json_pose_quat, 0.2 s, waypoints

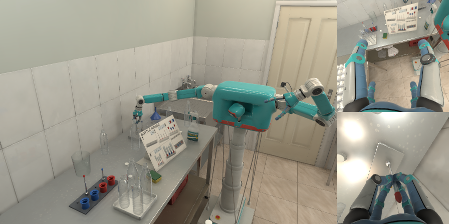R 232 -841 156, 6 -18 -98, -35 -92 15, 2, tips 0 -6 122, 7 0 122, 0 9 123, -8 0 122. L 456 227 577, 7 -74 -67, -86 -39 34, 126, tips 0 73 123, 73 0 123, 0 -73 123, -73 0 123. Base. Camera 1755 268 1041, -82 -43 -39, -47 88 1
{"right": {"position": [0.232, -0.841, 0.156], "rotation": [0.082, 0.980, -0.176, 0.045], "gripper": 0.002, "thumb": [0.000, -0.006, 0.122], "index": [0.007, 0.000, 0.122], "middle": [0.000, 0.009, 0.123], "ring": [-0.008, 0.000, 0.122]}, "left": {"position": [0.456, 0.227, 0.577], "rotation": [0.338, 0.802, -0.437, 0.230], "gripper": 0.126, "thumb": [0.000, 0.073, 0.123], "index": [0.073, 0.000, 0.123], "middle": [0.000, -0.073, 0.123], "ring": [-0.073, 0.000, 0.123]}, "base": [0.000, 0.000, 0.000]}

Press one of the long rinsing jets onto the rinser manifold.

{"right": {"position": [0.231, -0.842, 0.149], "gripper": 0.000, "thumb": [0.000, 0.014, 0.107], "index": [-0.019, 0.003, 0.102], "middle": [0.000, -0.022, 0.097], "ring": [0.019, 0.003, 0.102]}}
